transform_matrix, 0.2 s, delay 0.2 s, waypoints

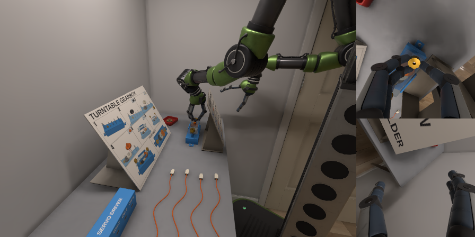R 357 -146 172, 68 19 -71, 68 18 71, 126, tips 0 -75 146, 12 74 147, -12 74 147. L 463 41 80, 0 1 -100, -53 -85 -1, 13, tips 0 15 144, 12 -19 147, -12 -11 145. Base. Camera -22 749 443, 61 -69 -39, -75 -66 1
right matrix: -0.260 0.684 0.681 0.357 0.966 0.181 0.186 -0.146 0.004 0.706 -0.708 0.172; gripper: 0.126; thumb: 0.000 -0.075 0.146; index: 0.012 0.074 0.147; middle: -0.012 0.074 0.147
left matrix: 0.851 -0.526 0.000 0.463 -0.526 -0.851 0.013 0.041 -0.007 -0.011 -1.000 0.080; gripper: 0.013; thumb: 0.000 0.015 0.144; index: 0.012 -0.019 0.147; middle: -0.012 -0.011 0.145
base: 0.000 0.000 0.000

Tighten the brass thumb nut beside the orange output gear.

right matrix: -0.251 0.685 0.684 0.357 0.968 0.175 0.180 -0.146 0.004 0.707 -0.707 0.172
left matrix: 0.860 -0.511 0.001 0.465 -0.511 -0.860 0.002 0.039 0.000 -0.002 -1.000 0.080; gripper: 0.037; thumb: 0.000 0.030 0.144; index: 0.012 -0.030 0.146; middle: -0.012 -0.029 0.145
